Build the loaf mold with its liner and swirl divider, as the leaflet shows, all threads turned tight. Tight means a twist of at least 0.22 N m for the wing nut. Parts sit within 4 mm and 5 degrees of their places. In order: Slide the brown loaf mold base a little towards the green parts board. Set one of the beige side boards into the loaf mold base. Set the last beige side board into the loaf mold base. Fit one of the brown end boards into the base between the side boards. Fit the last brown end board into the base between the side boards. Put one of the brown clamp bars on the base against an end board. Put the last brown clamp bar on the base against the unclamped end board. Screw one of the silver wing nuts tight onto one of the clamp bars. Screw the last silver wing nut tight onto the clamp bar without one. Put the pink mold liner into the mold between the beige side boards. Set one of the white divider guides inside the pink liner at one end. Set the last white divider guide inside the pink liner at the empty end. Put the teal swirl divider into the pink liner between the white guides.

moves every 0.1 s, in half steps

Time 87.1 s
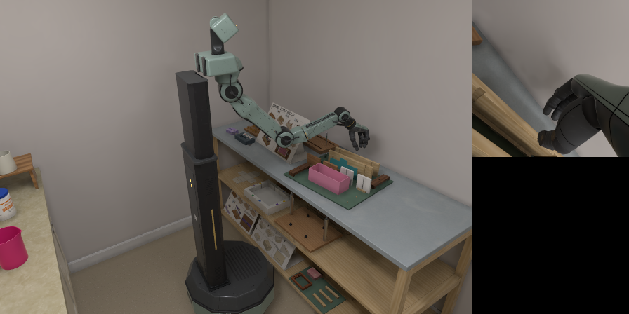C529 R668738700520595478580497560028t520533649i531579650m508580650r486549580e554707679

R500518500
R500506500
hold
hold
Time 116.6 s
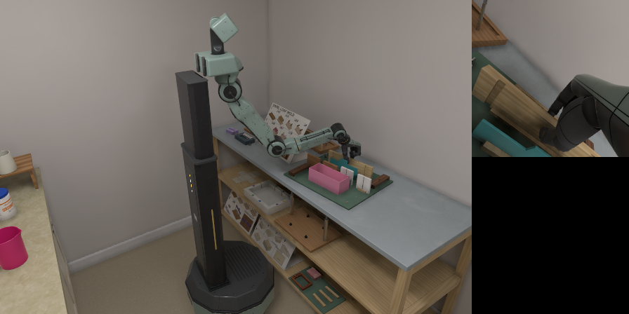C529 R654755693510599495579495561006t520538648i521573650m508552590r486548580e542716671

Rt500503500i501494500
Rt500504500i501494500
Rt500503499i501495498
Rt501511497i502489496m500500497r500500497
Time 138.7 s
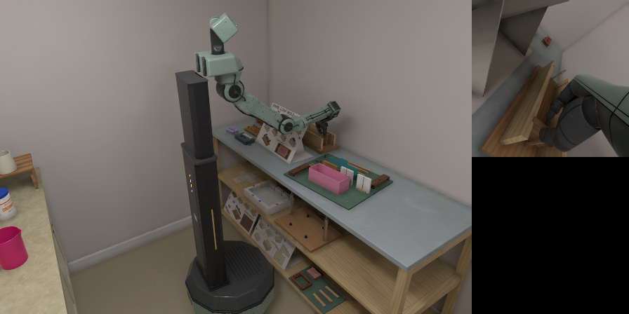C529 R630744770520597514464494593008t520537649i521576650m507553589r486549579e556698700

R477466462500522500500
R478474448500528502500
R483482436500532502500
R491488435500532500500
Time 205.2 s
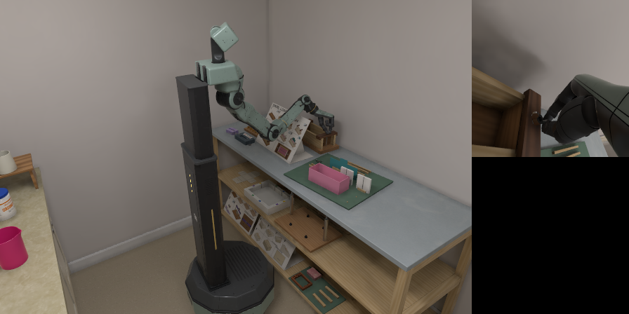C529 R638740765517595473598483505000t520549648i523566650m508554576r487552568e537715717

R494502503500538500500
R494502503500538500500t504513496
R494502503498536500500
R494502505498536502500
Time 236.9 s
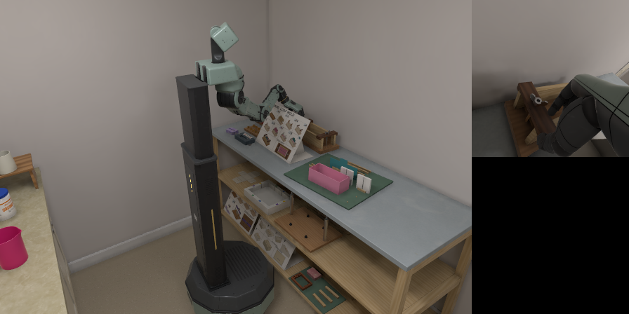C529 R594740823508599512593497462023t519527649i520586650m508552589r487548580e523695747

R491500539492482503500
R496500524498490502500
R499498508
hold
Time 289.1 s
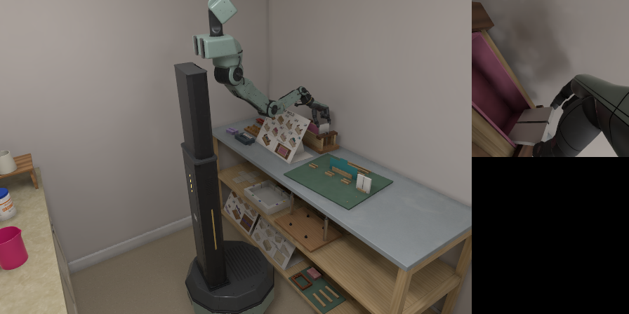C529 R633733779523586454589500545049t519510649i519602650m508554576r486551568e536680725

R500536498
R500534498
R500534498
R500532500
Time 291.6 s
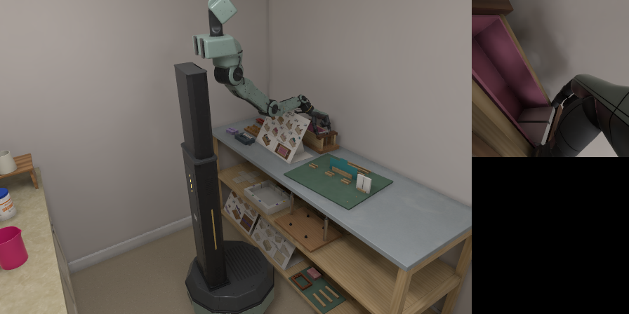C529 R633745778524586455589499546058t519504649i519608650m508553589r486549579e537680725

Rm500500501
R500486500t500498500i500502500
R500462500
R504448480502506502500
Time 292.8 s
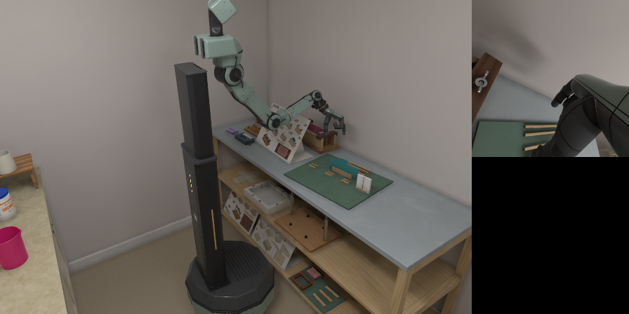C529 R642730733502595468600499502060t519502649i519610650m508553589r486548579e538691703

R522496373514536501500
R522496373514536499500
R522496373514536497500
R522496375514536497500
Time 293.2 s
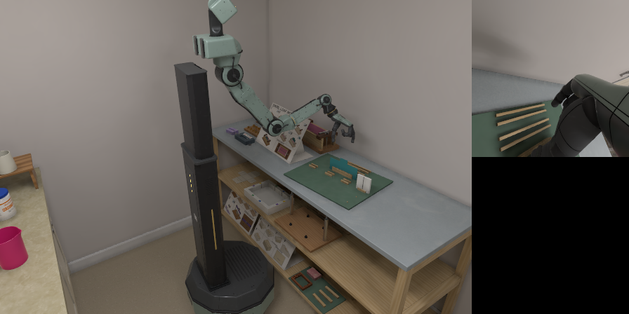C529 R646730705496598481597499474060t519502649i519610650m508553589r486548579e540694691

R520500373512536495500
R520500373513536493500
R520502375513536493500
R520504375513536493500
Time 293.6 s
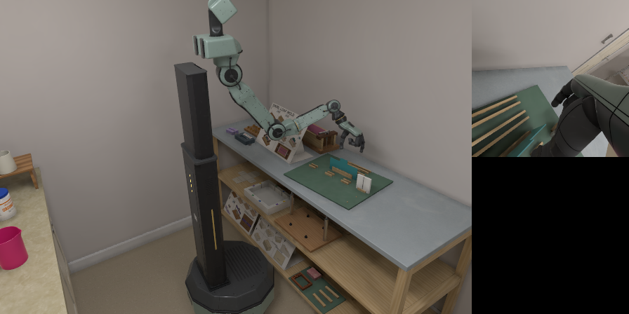C529 R650730678497600493586499449060t519502649i519610650m508553589r486548579e542696680

R518506375513534491500
R518508375511534489500
R518512375511536489500
R517522387509532489500
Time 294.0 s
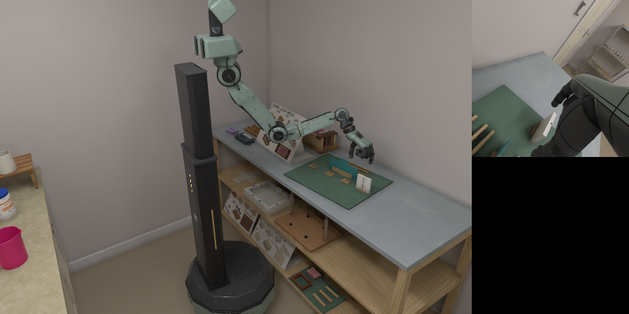C529 R655733650504600503569500428060t519502649i519610650m508553589r486548579e544695669

R514540407507526491500
R507546436505518492500
R505540468500510496500
R501528492498504498500
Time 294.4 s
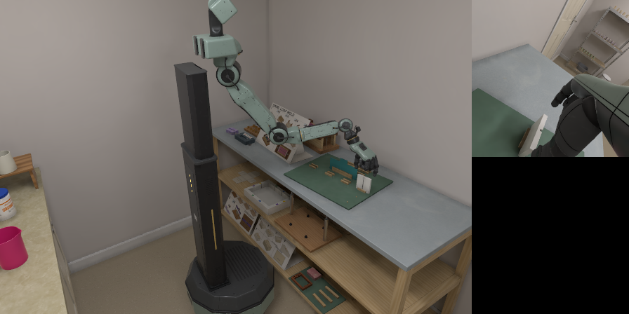C529 R657742638508600506560500420060t519502649i519610650m508553589r486548579e545694664

R500512502
hold
hold
hold
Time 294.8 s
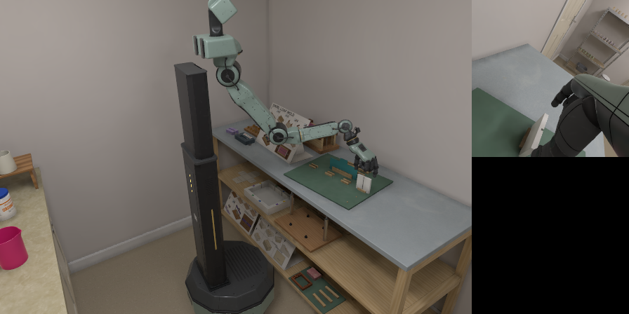C529 R657742638509599505560499420060t519502649i519610650m508553589r486548579e545694664

hold
hold
R500502502
hold
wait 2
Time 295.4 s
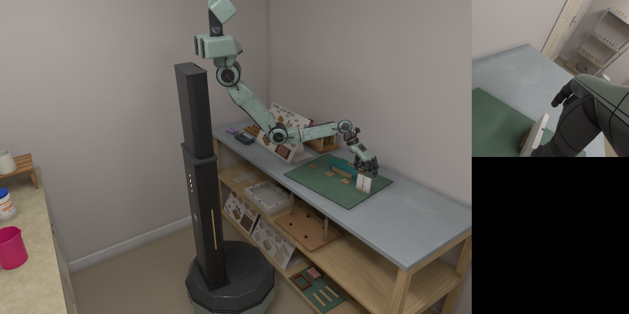C529 R657743639509599505560499420060t519502649i519610650m508553589r486548579e545694664

R498516500
R498532500
R500536500
R500532500
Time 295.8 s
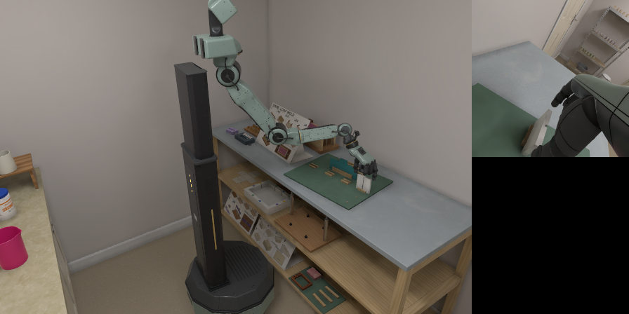C529 R656748639508600505560499420060t519502649i519610650m508553589r486548579e544695664

R500520500
hold
hold
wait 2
Rt501503500i501496500
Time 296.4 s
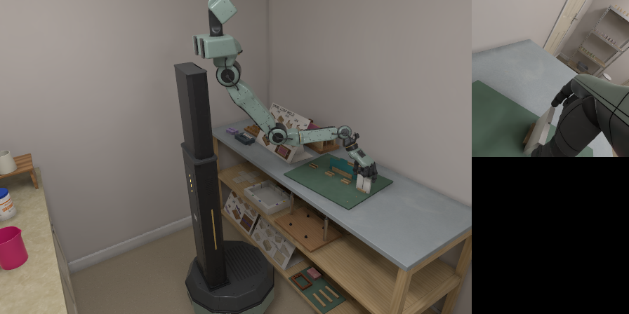C529 R656751639509599505560499420060t519502649i519610650m508553589r486548579e544695664

Rt501506500i501492500
Rt500509500i500490500
Rt500510500i500494500
Rt500499500i500499500
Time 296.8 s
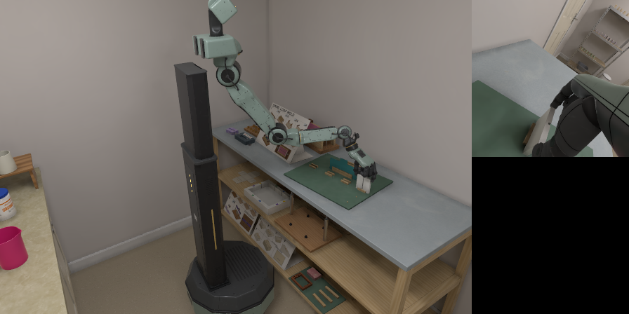C529 R656751639509599505560499420050t519509649i519603650m508553589r486548579e544695664

Rt501504500i501493500m500500499
Rt501510500i501487500m500500496r500500497
Rt500516499i501483499r500500496
Ri501485499m500500496
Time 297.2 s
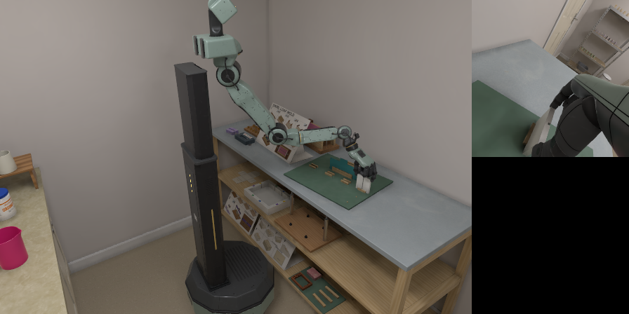C529 R657751639509599505560499420049t520509649i520601650m508553586r486548577e544695664

Rt500517499i501483499m500500496r500500497
R500492500m500500496r500500497
R500478500m500500496r500500497
R500468500m500500496r500501497
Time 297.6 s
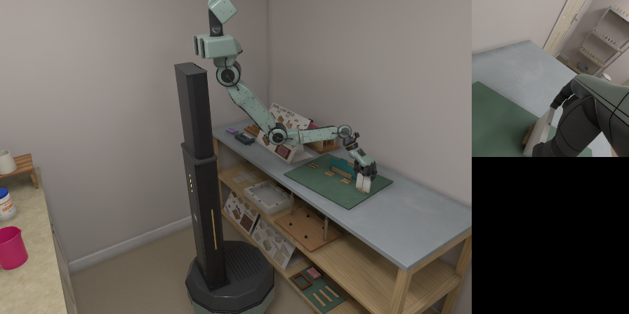C529 R657749639509599505560499420049t519509649i519601650m508553581r487548573e544695664

R500464500
R500472500m500500497r500501497
R500488502
Rm500501498r500501497
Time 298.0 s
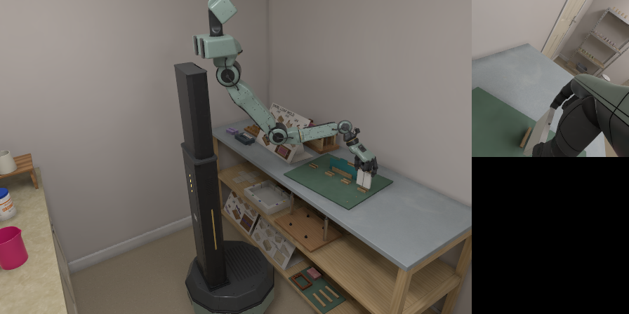C529 R657743639509599505560499420049t519509649i519601650m508553577r486550569e544695664

R500500500
hold
Rr500501499
R498494502
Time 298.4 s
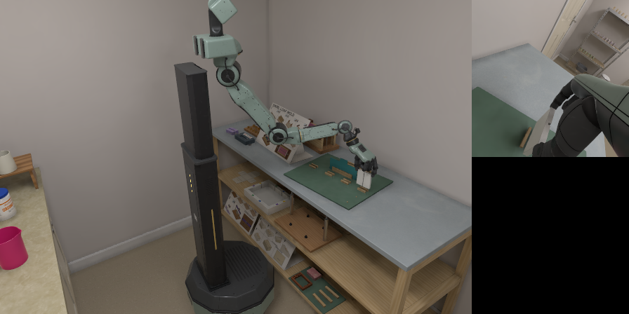C529 R657743639509599505560499420049t519509649i519601650m508554576r486551567e544695664

R497474508500498500500
R494452520500496500500
R486436547500488500500
R476432576500482500500
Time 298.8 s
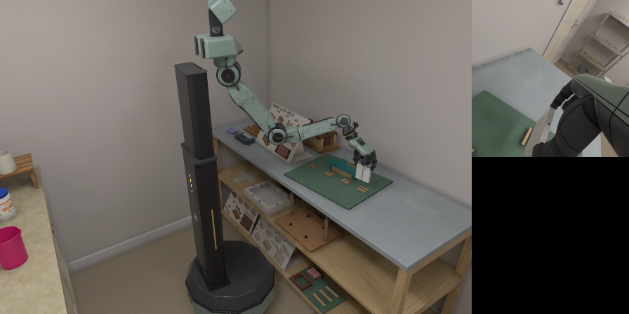C529 R655734644509599506563499423049t519509649i519601650m508554576r486551567e543696666

R470440598500476500500
R467452610500474502500
R467460614500474502500
R466466616500472502500
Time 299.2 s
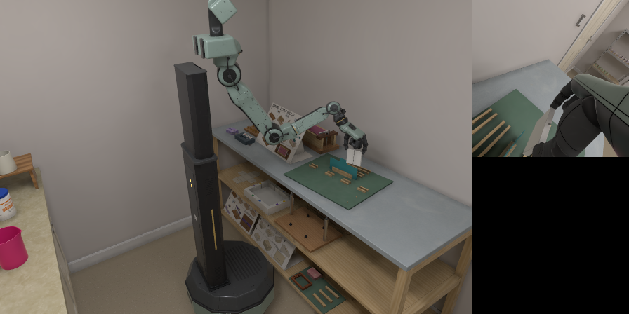C529 R648722667508599506577498436049t519509649i519601650m508554576r486551567e538699673

R466472618502472502500
R466474618502472502500
R466478620502472502500
R468482620502472500500
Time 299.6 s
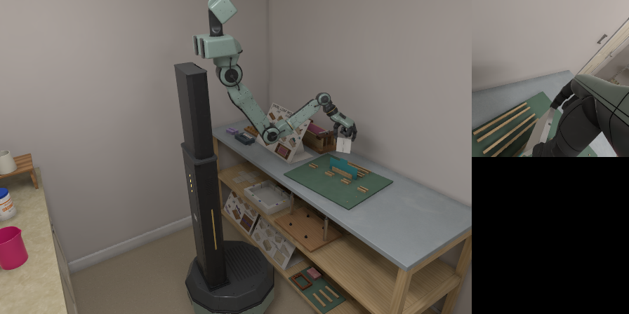C529 R641717693506600508588498453049t519509649i519601650m508554576r486551567e534700681

R468484620502472500500
R468486620502472502500
R470486620502472500500
R471488614500474500500
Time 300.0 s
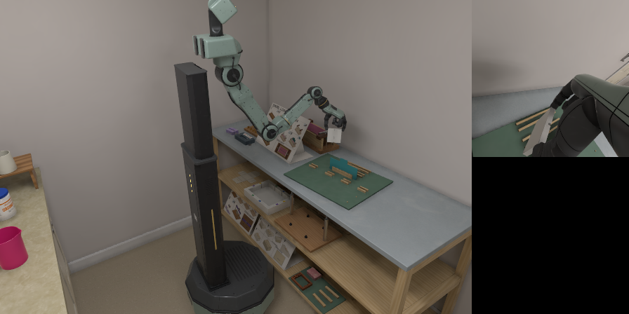C529 R634714720504599509596498473049t519509649i519601650m508554576r486551567e532700689

R474492602500476500500
R479494587502480500500
R482494573502484500500
R485494565502486500500
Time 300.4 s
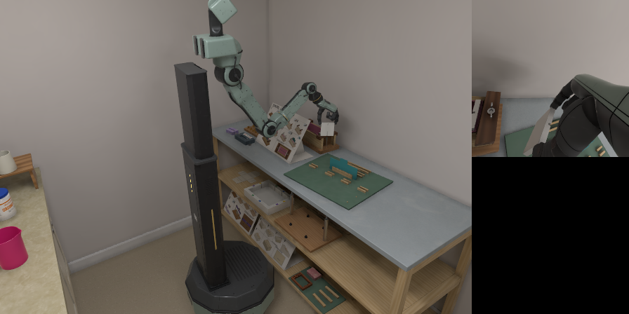C529 R629712740503600509599498488049t519509649i519601650m508554576r486551567e532698696

R485496563502486500500
R485496565502486500500
R484496567502484500500
R484494571500484500500
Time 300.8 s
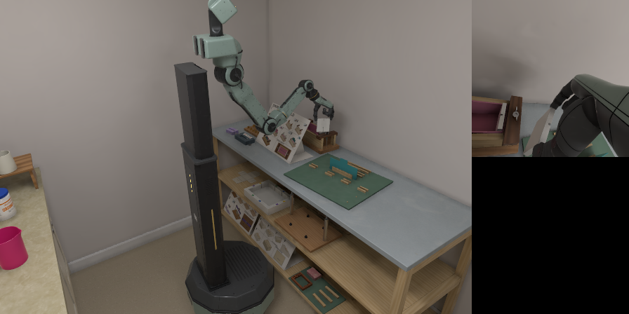C529 R626711755502599510600498499049t519509649i519601650m508554576r486551567e532696701

R484496577500484500500
R481496585502482500500
R480496595502480500500
R480494603502478500500
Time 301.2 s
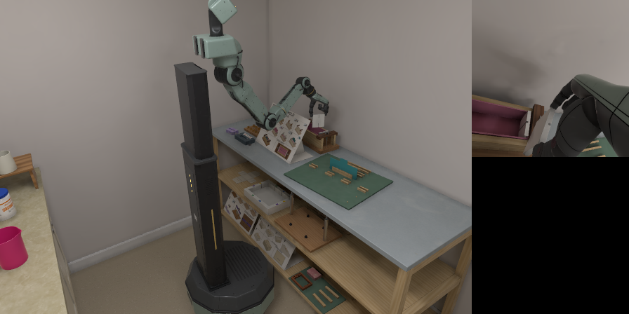C529 R622711774500599510599499513049t519509649i519601650m508554576r486551567e533692709

R477494610500476500500
R476496618500476500500
R478500623502476500500
R478506621502476498500
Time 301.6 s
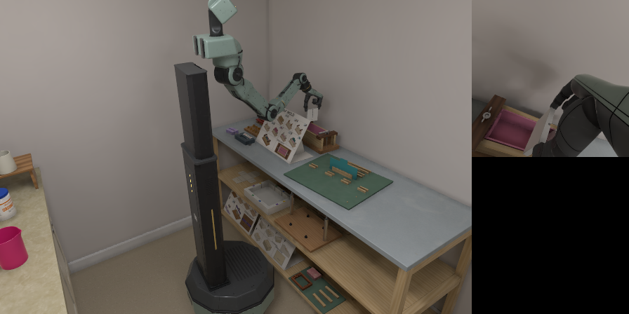C529 R617710800497600509595500531049t519509649i519601650m508554576r486551567e535683722

R479520607502478498500
R483532587504482500500
R492534551504488500500
R496530520
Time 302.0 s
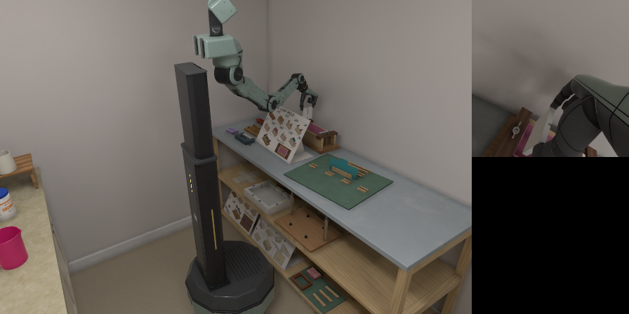C529 R613716819496600509590500544049t519509649i519601650m508554576r486551567e536675731

R500518504
R500506498
R500500498
hold
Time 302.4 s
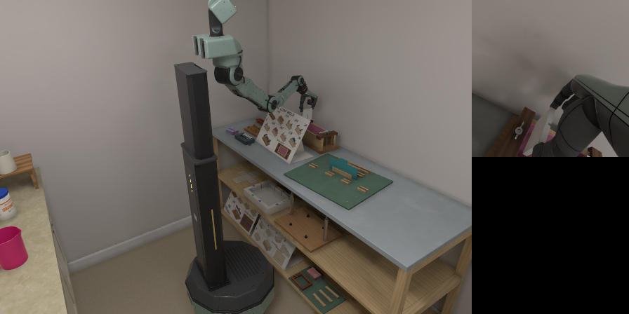C529 R613719819496599510590499544049t519509649i519601650m508554576r486551567e536675730

hold
hold
hold
R502498496
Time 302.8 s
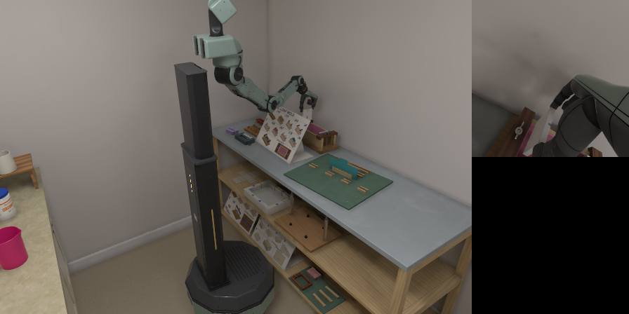C529 R613719819496599510590499544049t519509649i519601650m508554576r486551567e536675730

hold
hold
hold
R500508500
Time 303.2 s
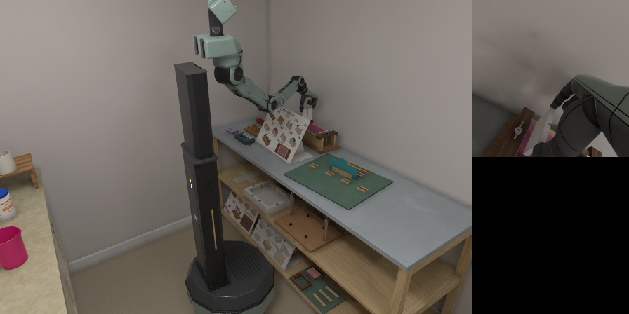C529 R613719819496599510590499544049t519509649i519601650m508554576r486551567e536675730

R498514500498500498500
R498518500
R500518500498500500500
R500520500
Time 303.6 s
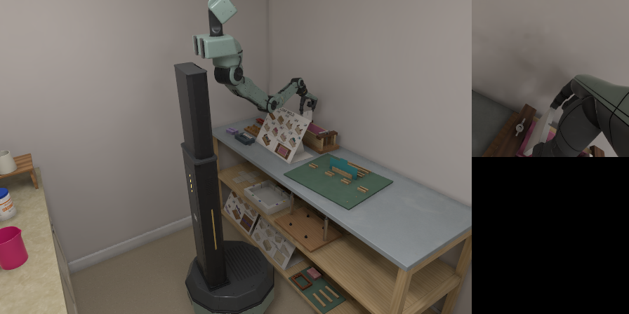C529 R613723819497600509590499544049t519509649i519601650m508554576r486551567e535676730

R500520500
R500518500
R500512500
R500510500
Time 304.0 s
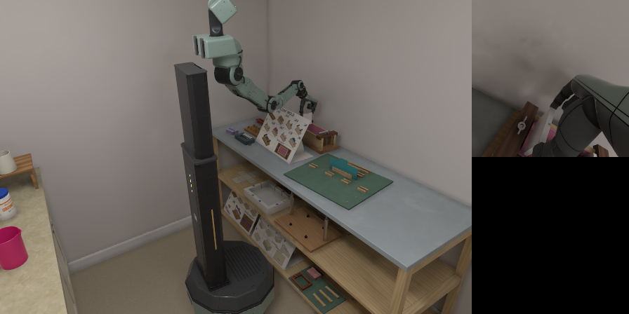C529 R613727819497600509590499544049t519509649i519601650m508554576r486551567e535676730

R500508498
R500504498
hold
hold
